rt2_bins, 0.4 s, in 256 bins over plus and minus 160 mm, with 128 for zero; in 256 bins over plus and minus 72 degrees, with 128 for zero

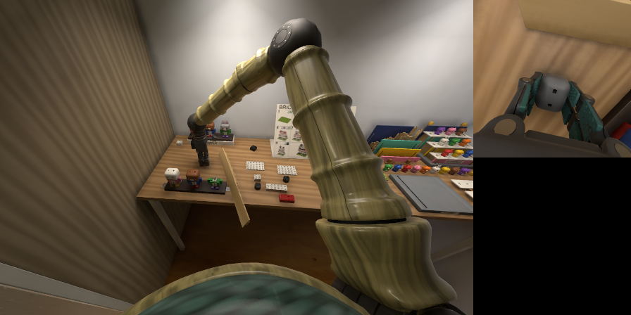R 804 -34 789, 0 0 -100, -99 12 0, 45. Base. Head -16 41. Camera 131 -24 1377, 72 -21 -66, -28 -96 0

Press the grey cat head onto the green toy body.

0 124 129 149 128 128 128 179 128 128 128 128 128
